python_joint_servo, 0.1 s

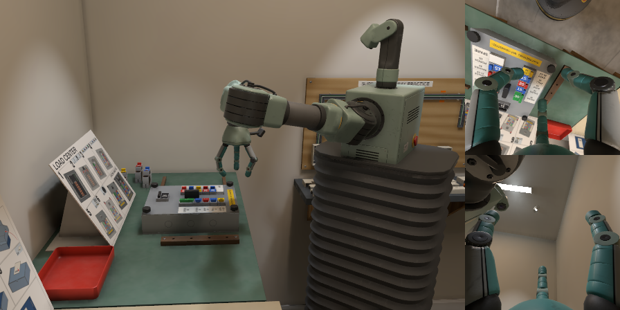R joints -19 20 -11 136 -151 -77 -24, 205 -201 345, -1 15 99, 90 -43 8, 142, tips 0 -82 147, 71 41 147, -71 41 147. L joints 123 68 -118 128 -111 103 -152, 365 331 194, 1 0 -100, -100 -6 -1, 69, tips 0 43 146, 37 -21 147, -37 -22 146. Torso joints 387. Base. Camera -333 1317 604, 56 -78 -29, -81 -59 1
right.servo_j([-0.332, 0.356, -0.186, 2.374, -2.632, -1.348, -0.422])
right.gripper.move(0.142)
right.move_thumb(0.000, -0.082, 0.147)
right.move_index(0.071, 0.041, 0.147)
right.move_middle(-0.071, 0.041, 0.147)
left.servo_j([2.147, 1.184, -2.054, 2.229, -1.937, 1.794, -2.651])
left.gripper.move(0.069)
left.move_thumb(0.000, 0.043, 0.146)
left.move_index(0.037, -0.021, 0.147)
left.move_middle(-0.037, -0.022, 0.146)
torso.move(0.387)
base.move(0.000, 0.000, 0.000)

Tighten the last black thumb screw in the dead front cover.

right.servo_j([-0.332, 0.356, -0.187, 2.374, -2.633, -1.348, -0.422])
left.servo_j([2.146, 1.013, -1.971, 2.151, -1.837, 1.809, -2.263])
